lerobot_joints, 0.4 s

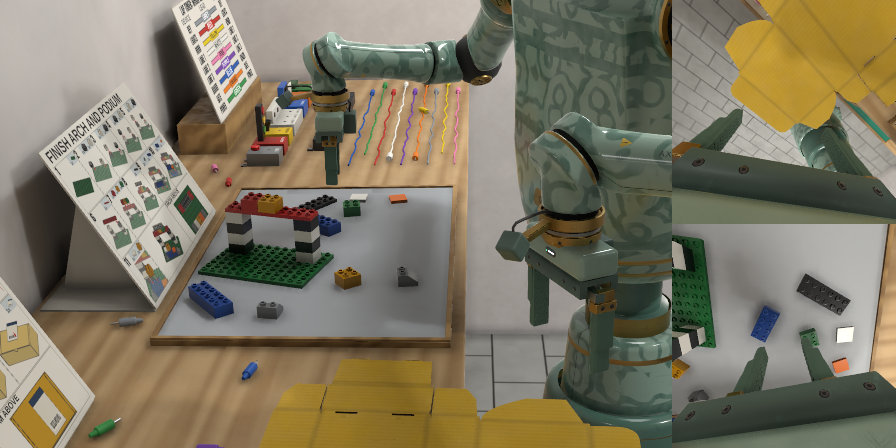R joints -19 49 25 115 98 -124 72, 287 -489 107, 2 0 -100, -42 -91 -1, 48. L joints 44 75 -54 133 105 -106 88, 318 320 168, 0 0 -100, -1 -100 0, 110. Torso joints 386. Base. Camera 905 1207 736, -32 -87 -37, -93 36 -6
{"right_j1.pos": -19.0, "right_j2.pos": 49.0, "right_j3.pos": 25.4, "right_j4.pos": 115.2, "right_j5.pos": 97.6, "right_j6.pos": -124.0, "right_j7.pos": 72.1, "right_grip.pos": 43, "left_j1.pos": 43.6, "left_j2.pos": 75.3, "left_j3.pos": -54.1, "left_j4.pos": 133.3, "left_j5.pos": 105.3, "left_j6.pos": -106.2, "left_j7.pos": 87.6, "left_grip.pos": 100, "t1.pos": 386.0, "forward.pos": 0.0, "left.pos": 0.0, "turn_left.pos": 0.0}

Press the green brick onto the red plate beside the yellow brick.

{"right_j1.pos": -24.5, "right_j2.pos": 39.1, "right_j3.pos": 32.7, "right_j4.pos": 112.0, "right_j5.pos": 88.3, "right_j6.pos": -120.6, "right_j7.pos": 51.5, "right_grip.pos": 43, "left_j1.pos": 43.6, "left_j2.pos": 75.1, "left_j3.pos": -54.2, "left_j4.pos": 133.2, "left_j5.pos": 105.1, "left_j6.pos": -106.2, "left_j7.pos": 87.6, "left_grip.pos": 100, "t1.pos": 386.9, "forward.pos": -0.1, "left.pos": 0.0, "turn_left.pos": 0.0}
